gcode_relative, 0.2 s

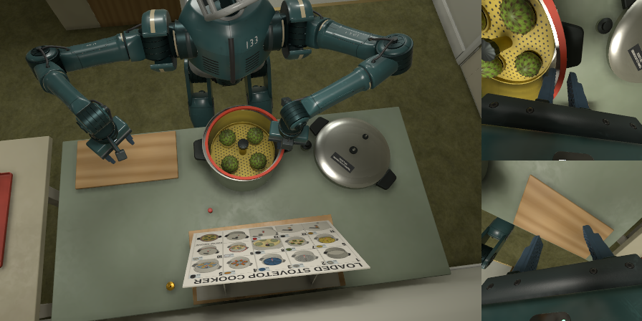R 360 -359 1023, 0 0 -100, 70 -72 0, 68. L 380 140 969, 0 0 -100, 25 97 0, 20. Base. Camera 767 -54 1962, -33 5 -94, 12 99 1

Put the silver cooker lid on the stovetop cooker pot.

T2 G91 G1 X0.3 Y-1.7 Z-0.2
